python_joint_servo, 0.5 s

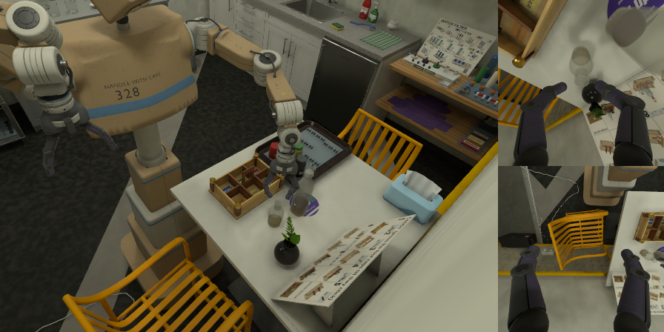R joints 157 29 -131 108 -73 52 65, 337 -279 1406, 0 0 -100, 0 100 0, 126, tips 0 -74 146, 0 74 147. L joints 87 17 -103 47 -63 10 -9, 558 220 1107, 19 -18 -97, 69 73 0, 44, tips 0 30 146, 0 -30 146. Torso joints 749. Base. Camera 976 -337 1947, -50 48 -72, 64 77 6
right.servo_j([2.733, 0.505, -2.292, 1.880, -1.271, 0.900, 1.142])
right.gripper.move(0.126)
right.move_thumb(0.000, -0.074, 0.146)
right.move_index(0.000, 0.074, 0.147)
left.servo_j([1.520, 0.291, -1.801, 0.828, -1.094, 0.172, -0.162])
left.gripper.move(0.044)
left.move_thumb(0.000, 0.030, 0.146)
left.move_index(0.000, -0.030, 0.146)
torso.move(0.749)
base.move(0.000, 0.000, 0.000)

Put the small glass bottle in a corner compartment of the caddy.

left.servo_j([1.498, 0.266, -1.817, 0.776, -1.071, 0.187, -0.180])
left.move_thumb(0.000, 0.031, 0.146)
